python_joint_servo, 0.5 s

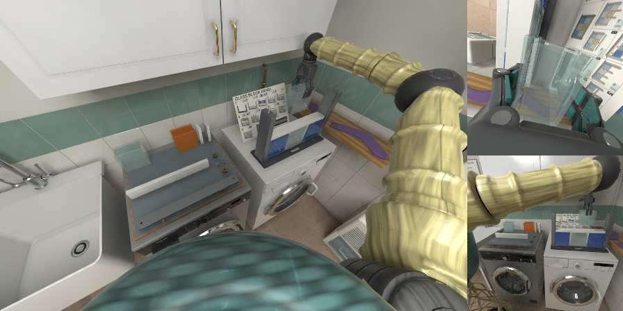R joints 107 45 70 60 -81 -88 -99, 933 -515 1170, 4 -8 -100, 93 37 1, 80. Torso joints 747. Base. Head -8 48. Camera 130 -14 1593, 66 -9 -75, -14 -99 0
arm.servo_j([1.867, 0.790, 1.228, 1.051, -1.415, -1.543, -1.727])
arm.gripper.move(0.080)
torso.move(0.747)
base.move(0.000, 0.000, 0.000)
head.move(-0.141, 0.841)

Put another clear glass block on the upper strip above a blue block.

arm.servo_j([1.824, 0.734, 1.231, 0.842, -1.421, -1.544, -1.874])
arm.gripper.move(0.070)
head.move(-0.141, 0.840)
